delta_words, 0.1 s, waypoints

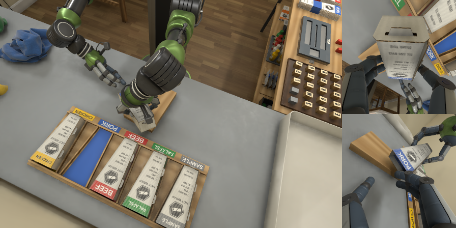R -168 590 418, 69 32 -64, -21 -76 -61, 45, tips 0 -63 144, 12 -1 140, -12 0 140. L -66 549 292, -4 98 20, -93 4 -37, 61, tips 0 42 145, 12 -35 146, -12 -36 146. Base. Camera 676, 6 89 44, 100 -7 0

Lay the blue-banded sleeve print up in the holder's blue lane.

R right 0 tipnear 1 open 1t500501499i500499501m500500500 L left 21 up 18 near 14 tipnear 11 cw 22 tipright 11 close 15t500480497i500517497m500517497 B500500500
